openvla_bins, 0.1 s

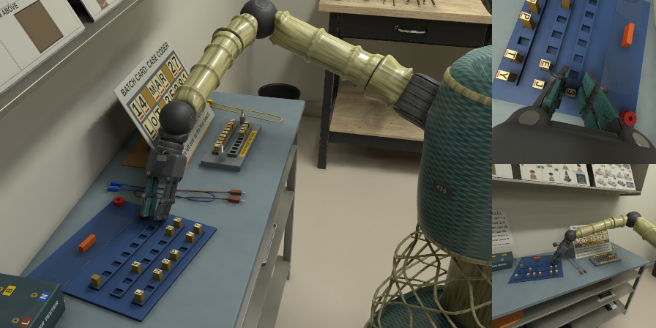R -220 114 1509, -23 97 3, -91 -23 35, 26. Base. Camera 939, 1 -85 -52

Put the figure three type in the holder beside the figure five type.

127 128 127 128 128 128 21 128 128 128
